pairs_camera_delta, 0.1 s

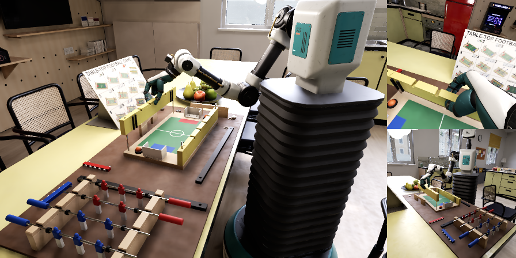R -177 -119 1079, -18 98 5, -93 -18 33, 15, tips 14 32 124, 24 62 126, 6 62 125, -10 43 56, -22 42 51. Base. Camera 1286, 0 -90 -45

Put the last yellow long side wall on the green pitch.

position x=+0 y=+13 z=+7 grip=-15 thumb thumb_x=+2 thumb_y=+17 thumb_z=-6 index index_x=-1 index_y=-6 index_z=-2 middle middle_x=-1 middle_y=-10 middle_z=-4 ring ring_x=+0 ring_y=+0 ring_z=+0 little little_x=+0 little_y=+0 little_z=+0 | base forward=+0 left=+0 turn_left=+0.0
